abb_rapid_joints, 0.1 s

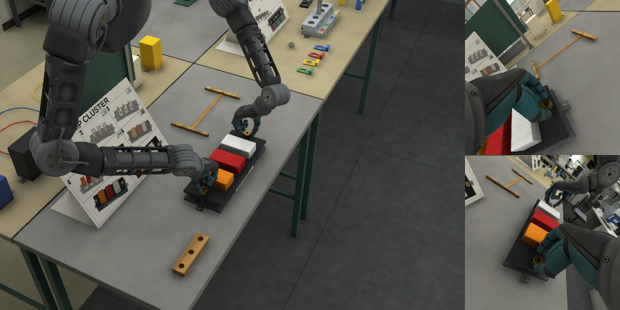R joints -18 25 -35 98 -142 39 133, 250 -79 80, 0 0 -100, 39 92 0, 26, tips 15 25 124, 24 66 125, 7 66 125, -10 43 56. L joints 40 27 -89 65 75 -85 -153, 332 220 73, 0 -1 -100, 97 -25 0, 26, tips 15 -24 124, 24 -65 125, 7 -67 126, -10 -43 56. Torso joints 651. Base. Camera 587 -1222 1280, -15 73 -67, 98 20 0
T_ROB_R: MoveAbsJ [-18.2,25.4,-34.8,98.2,-142.3,38.9,133.4], vmax, fine, tool0;
T_ROB_R: g_MoveTo 25.5;
T_ROB_R: Set_thumb [15.2,25.5,124.1];
T_ROB_R: Set_index [24.3,66.1,125.0];
T_ROB_R: Set_middle [6.6,65.9,124.9];
T_ROB_R: Set_ring [-9.8,43.1,56.0];
T_ROB_L: MoveAbsJ [40.1,27.4,-89.1,64.9,74.7,-85.0,-153.2], vmax, fine, tool0;
T_ROB_L: g_MoveTo 26.5;
T_ROB_L: Set_thumb [15.2,-24.1,124.4];
T_ROB_L: Set_index [24.2,-64.6,124.9];
T_ROB_L: Set_middle [6.6,-66.6,125.6];
T_ROB_L: Set_ring [-10.0,-42.8,56.2];
Set_torso [650.9];
Set_base [0.0,0.0,0.0];

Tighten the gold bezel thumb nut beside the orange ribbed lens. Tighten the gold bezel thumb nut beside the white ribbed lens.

T_ROB_R: MoveAbsJ [-9.3,29.9,-42.1,95.7,-129.4,44.7,118.6], vmax, fine, tool0;
T_ROB_R: g_MoveTo 32.0;
T_ROB_R: Set_thumb [15.2,22.6,124.2];
T_ROB_R: Set_index [24.3,70.3,125.5];
T_ROB_R: Set_middle [5.8,70.1,125.5];
T_ROB_R: Set_ring [-9.8,42.0,61.2];
T_ROB_L: MoveAbsJ [37.8,31.0,-83.5,66.4,80.3,-82.2,-143.1], vmax, fine, tool0;
T_ROB_L: g_MoveTo 35.6;
T_ROB_L: Set_thumb [14.8,-20.6,124.5];
T_ROB_L: Set_index [23.4,-72.0,125.0];
T_ROB_L: Set_middle [6.6,-71.8,125.7];
T_ROB_L: Set_ring [-10.0,-40.2,62.9];
